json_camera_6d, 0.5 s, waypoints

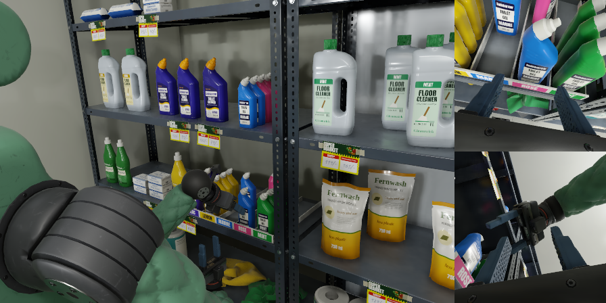R -60 304 1228, -5 -95 -29, -63 26 -73, 55. L 17 188 1232, 51 44 74, 77 15 -62, 69. Base. Camera 642, -6 -96 -29
{"right": {"position": [-0.060, 0.304, 1.228], "rotation": [-0.772, -0.146, 0.618, -0.633, 0.259, -0.730], "gripper": 0.055}, "left": {"position": [0.017, 0.188, 1.232], "rotation": [0.383, -0.884, 0.267, 0.770, 0.146, -0.621], "gripper": 0.069}, "base": [0.000, 0.000, 0.000]}

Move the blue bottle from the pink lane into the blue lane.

{"right": {"position": [-0.060, 0.304, 1.228], "rotation": [-0.772, -0.146, 0.619, -0.634, 0.258, -0.729], "gripper": 0.055}, "left": {"position": [0.071, 0.176, 1.287], "rotation": [0.349, -0.920, 0.178, 0.739, 0.153, -0.656], "gripper": 0.069}, "base": [0.000, 0.000, 0.000]}
